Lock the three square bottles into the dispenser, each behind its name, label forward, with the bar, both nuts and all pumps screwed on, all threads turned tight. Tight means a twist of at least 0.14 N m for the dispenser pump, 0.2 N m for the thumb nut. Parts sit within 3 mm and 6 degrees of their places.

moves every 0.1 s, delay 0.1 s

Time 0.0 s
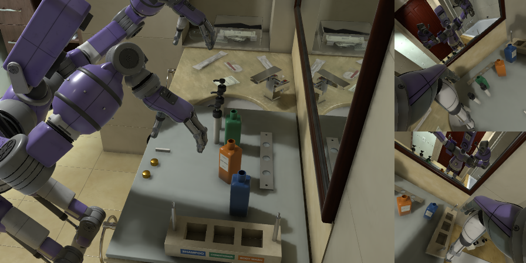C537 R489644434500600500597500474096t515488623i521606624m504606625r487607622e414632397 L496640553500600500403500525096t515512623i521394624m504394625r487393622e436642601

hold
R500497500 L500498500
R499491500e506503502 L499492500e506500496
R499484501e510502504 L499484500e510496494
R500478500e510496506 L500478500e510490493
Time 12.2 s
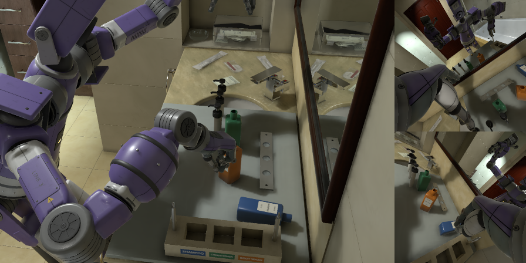C537 R514670437510599503581490558000t515543624i523551625m506550625r490540563e445647366 L524609546500600500401500514096t515512623i521394624m504394625r487393622e469621578

R522511506498485501500t500470502i501530502m501534502r500500502
R526513507498482501500t500465501i501533500m500536500r500500503
R528514507498480501500t500473500i499522499
R528514507498480501500i499512499m500511499
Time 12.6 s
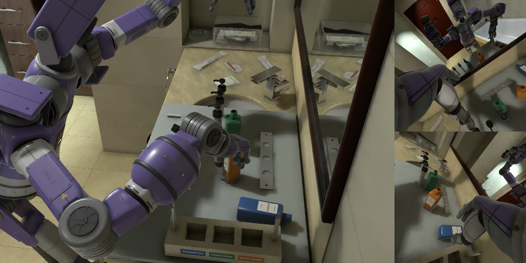C537 R524675440507600502564494576059t515510625i524584626m506586625r490540566e453649373 L524609546500600500401500514096t515512623i521394624m504394625r487393622e469621578

R526515506498481501500i499505499
R524516506498481501500
R522518506497481501500
R519519505497481501500
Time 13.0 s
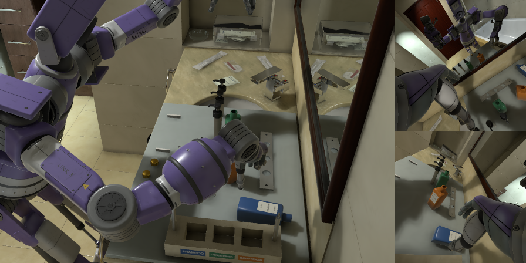C537 R534682442504600501541498591070t515504625i524589625m507589626r490540566e463650384 L524609545500600500401500514096t515512623i521394624m504394625r487393622e469621578

R517522504498484501500
R514523503499490500500
R511525503499495500500
R509525502
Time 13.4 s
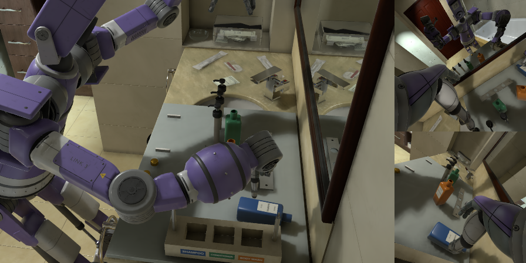C537 R540691444502600500524500597070t515504625i524589625m507589626r490540566e469651395 L524609546500600500401500514096t515512623i521394624m504394625r487393622e469621578

R507527501
R505528501
R503525501
R501521500
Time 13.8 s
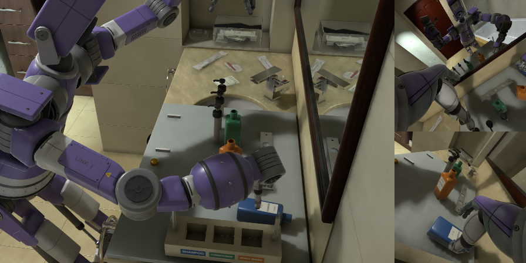C537 R543703444502600499524500597070t515504625i524589625m507589626r490540566e469656399 L524609546500600500401500514096t515512623i521394624m504394625r487393622e469621578

R500514500
R500506500
hold
hold
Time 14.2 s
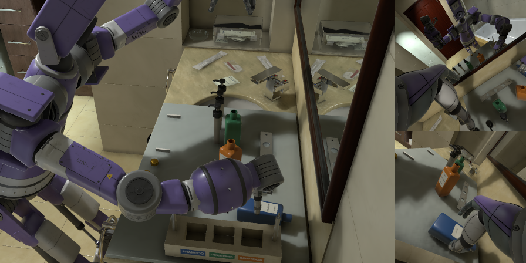C537 R543706444503600499524500597070t515504625i524589625m507589626r490540566e469657400 L524609546500600500401500514096t515512623i521394624m504394625r487393622e469621578

R500507500i500498500m500499500
R500514501t500501500e500503502
R500520501t500507500i500496500m500496499r500500498e500505504
R501520501t499500500i500499500m500499500r500500499
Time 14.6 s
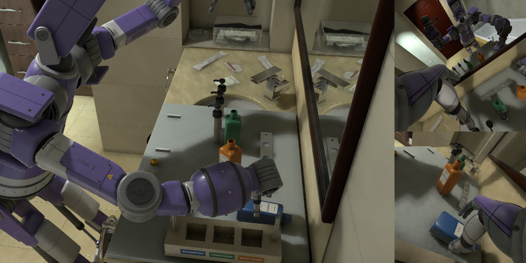C537 R543711444503600499524500597066t515506625i524587625m507588625r490540566e469659401 L524609546500600500401500514096t515512623i521394624m504394625r487393622e469621578

R500519501t500506500i500497500m500496499
R500514500t500498500i500501500m500501500r500500501
R500508500
Ri500502500
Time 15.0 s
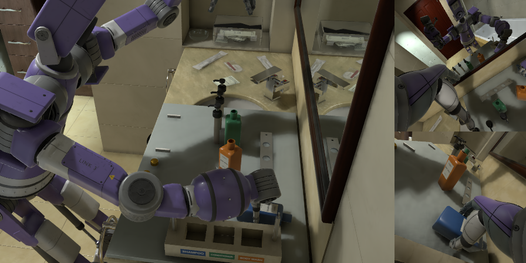C537 R543718445502600499524500597064t515507625i524586625m507587625r490540566e469661403 L524609546500600500401500514096t515512623i521394624m504394625r487393622e469621578

hold
R500500500
Rt500501499i500497500m500497500
R500500500500501499500t500503499i500495500m500495500
Rt500504500i500495500
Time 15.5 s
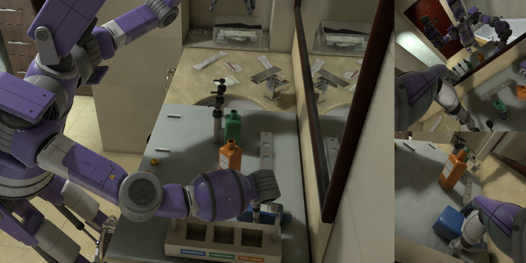C537 R543718445503600499525500597062t515507624i523584625m507585625r490540566e468661402 L524609546500600500401500514096t515512623i521394624m504394625r487393622e469621578

Rt500506500i500495500m500495500
Rt500506500i500495500m500495500
Ri500495500m500495500
Rt500504500i500499500m500495500
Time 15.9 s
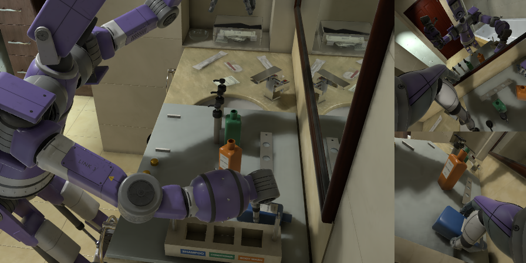C537 R543718445504600499525500597051t515512624i524579625m507579625r490540566e468661402 L524609546500600500401500514096t515512623i521394624m504394625r487393622e469621578

R500500499t500503500i500499500m500499500
Rt500510499i500496499m500497499r500501498
Rt501517498i499492499m500494498r500500497
Rt501518498i499492499m500492498
R499496501t501518497i499490499m499491498r500500497
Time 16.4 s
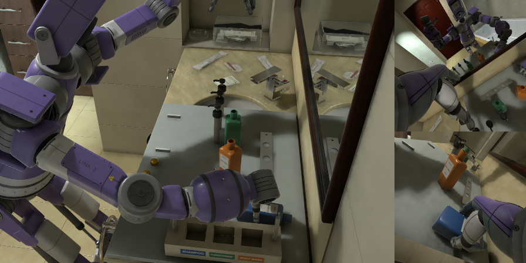C537 R543718445503600499525500597049t515514624i523579625m507579625r490540564e468661402 L524609546500600500401500514096t515512623i521394624m504394625r487393622e469621578

R498488501500499501500r500500497
R491482504500500501500
R480481508r500500497
R467485513500502500500
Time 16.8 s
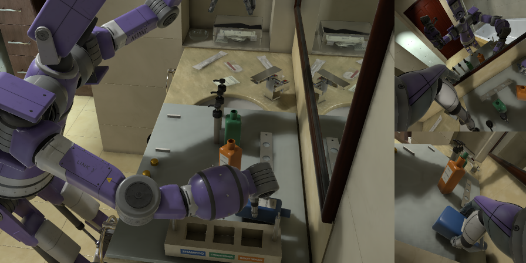C537 R539711447503600499525500597049t515514624i523578625m506579625r490540560e466661397 L525609546500600500401500514096t515512623i521394624m504394625r487393622e469621578

R459489516500502500500e480504468
R455494518501502501500r500501498e480504471
R455497518501502501500
R454501518500503501500
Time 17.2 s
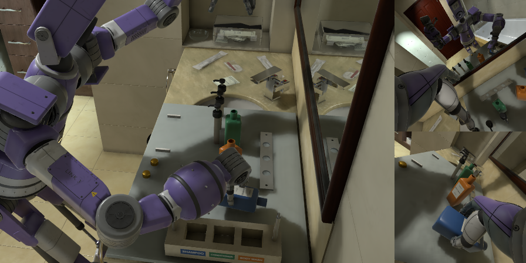C537 R520708454503600499529500596049t515514624i523578625m506578625r490541558e458663384 L524609546500600500401500514096t515512623i521394624m504394625r487393622e469621578

R455503518500503500500r500501498
R457507518501502500500
R460512517501502501500
R470515512
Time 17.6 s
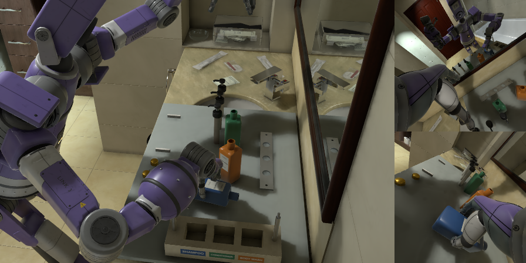C537 R502711461503600499533500594049t515514624i523578625m506578625r490542556e451667379 L524609546500600500401500514096t515512623i521394624m504394625r487393622e469621578

R483516507
R494513503
R498509501
R500505500
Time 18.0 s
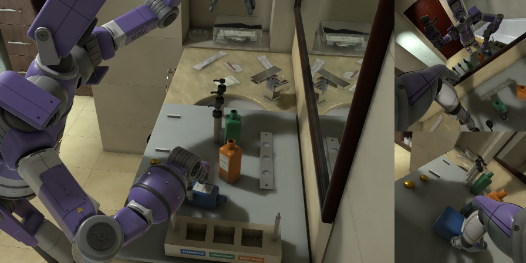C537 R497717463502600499533500594049t515514624i523578625m506578625r490542556e448670379 L524609546500600500401500514096t515512623i521394624m504394625r487393622e469621578

R500503500
R500502500
hold
R500501500
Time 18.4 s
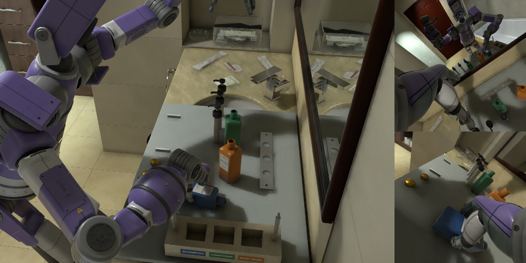C537 R497718463502600499533500594049t515514624i523578625m506578625r490542556e448671379 L524609546500600500401500514096t515512623i521394624m504394625r487393622e469621578

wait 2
Rt501513499i500493500m500493499r500501500
Rt500505500i500498500m500498500
Rt500499500i500501500m500501500r500499500
Rt500499500r500499500
Rt500498500i500502500m500502500
Rt500498500i500502500m500502500
Rt500495500i500506500m500506500r500500502
Rt500492500i500508500m500508500r500499505
Ri500507500m500507500r500499505
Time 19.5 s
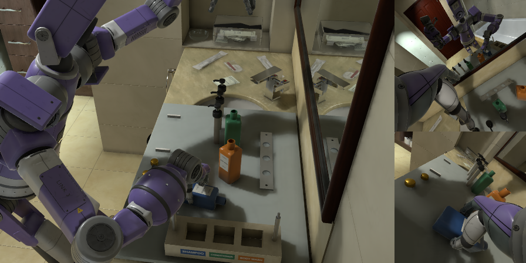C537 R497718463502600499533500594059t515509624i523584625m506584625r490542557e448671379 L524609546500600500401500514096t515512623i521394624m504394625r487393622e469621578

Rt500496500r500499506
Rr500499505
Rr500500504
Rr500500503
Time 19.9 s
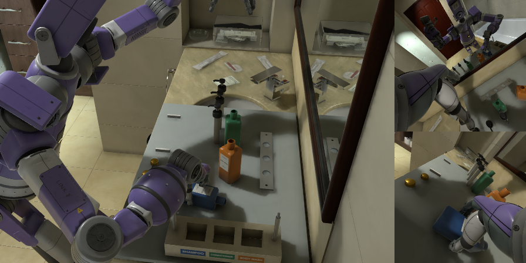C537 R497718463502600499533500594070t515504624i524589625m506589625r490540564e448671379 L524609546500600500401500514096t515512623i521394624m504394625r487393622e469621578

R500499500
R500497500
R500488500
R501479500
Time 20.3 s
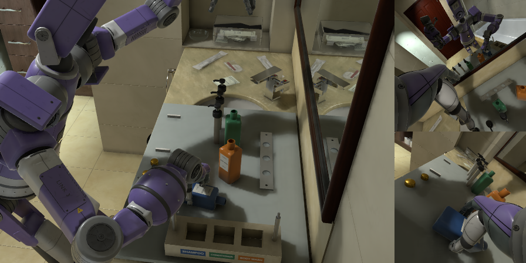C537 R497717463502600499533500594070t515504624i524589625m506589625r490540566e449670379 L524609546500600500401500514096t515512623i521394624m504394625r487393622e469621578

R503476499501500502500e507487498
R506480497502500505500
R509488496503500511500
R511494496505500516500
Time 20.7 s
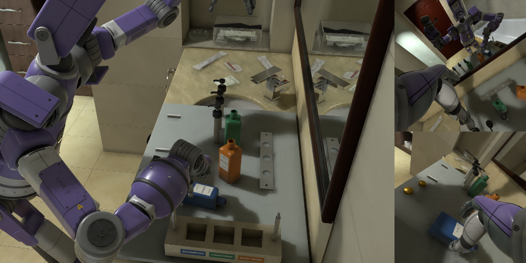C537 R499708462497600501533500594070t515504624i523589625m506589625r490540566e452665379 L524609546500600500401500514096t515512623i521394624m504394625r487393622e469621578

R513497496506500518500
R513499496507500518500
R513501496507500518500
R513503495506500518500
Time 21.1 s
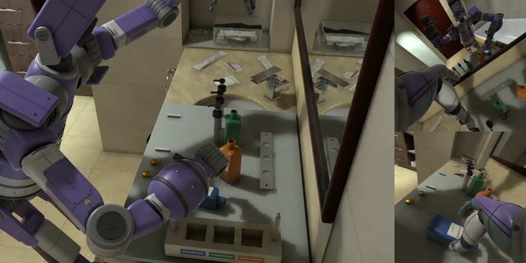C537 R503706461471595510533500594070t515504624i523589625m506589625r490540566e457666385 L524609546500600500401500514096t515512623i521394624m504394625r487393622e469621578

R513503495506501517500
R513504495505501517500
R511504496504500514500
R508502497504500511500
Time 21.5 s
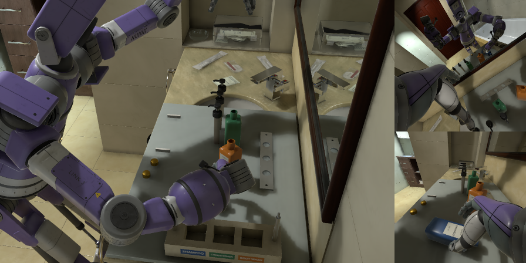C537 R508707459448584518533500594070t515504624i523589625m506589625r490540566e462666395 L524609545500600500401500514096t515512623i521394624m504394625r487393622e469621578

R505501498
R502501499500500502500
hold
hold
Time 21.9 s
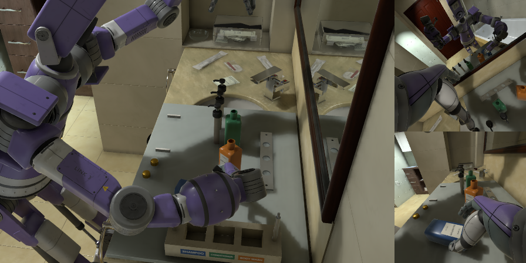C537 R509708458442579521533500594070t515504624i523589625m506589625r490540566e464666398 L524609546500600500401500514096t515512623i521394624m504394625r487393622e469621578

R501500500500500500500
hold
hold
R500512501t500503500i500497500m500497500
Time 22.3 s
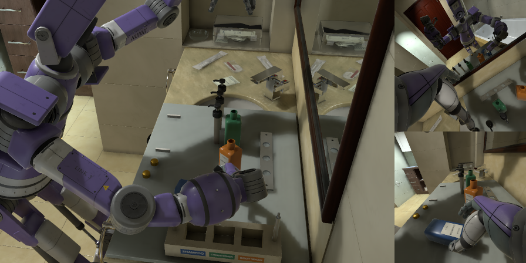C537 R510708458442579521533500594070t515504624i523589625m506589625r490540566e464666398 L524609546500600500401500514096t515512623i521394624m504394625r487393622e469621578

R500523501t500505500i500495500m500495500
R500527501t500505500m500495500
R501521500500500500500t500505500i500495500m500495500
R500513500t500505500i500495500m500495500
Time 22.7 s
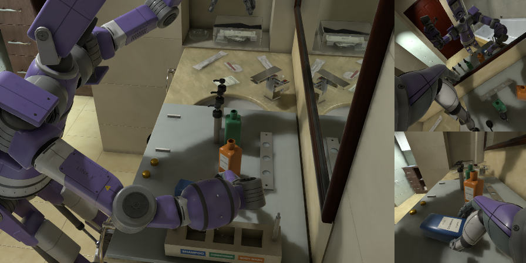C537 R510717459441578521533500594060t515509624i523584625m506584625r490540566e464669402 L524609546500600500401500514096t515512623i521394624m504394625r487393622e469621578

Rt500505500i500495500m500495500
Rt500504500i500495500m500495500
Rt500504500i500495500m500495500
Rt501500500i501500500m501500500
Rt501507500i500498500m500498500r500500499
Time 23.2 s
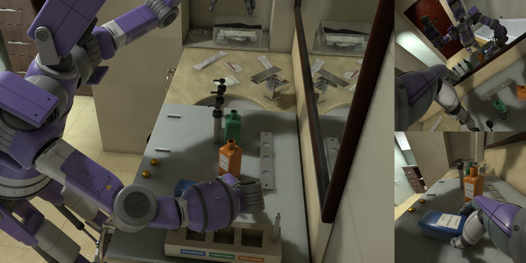C537 R510718459441578521533500594051t515512624i524578626m506578625r490540566e464670402 L524609546500600500401500514096t515512623i521394624m504394625r487393622e469621578

R500498500t501514499i499495500m500495499r500500497
R500489500t501519498i499492499m500492498
R501477500i499491499m500492498r500500497e502490491
R501464499t501518497i499489498m500490498r500500497e502485487
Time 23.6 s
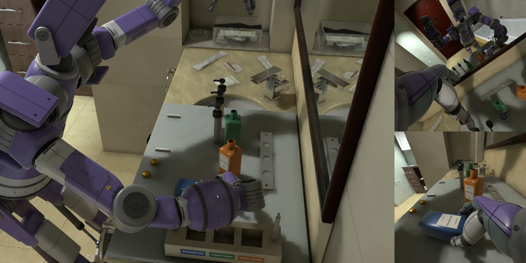C537 R510714459442579521533500594049t515514625i524578626m506578625r490540563e464668400 L524609546500600500401500514096t515512623i521394624m504394625r487393622e469621578

R500458499501499499500e502484487
R499466500502496494500r500500497
R498477500504493489500i500491499r500501497
R498487500505491486500
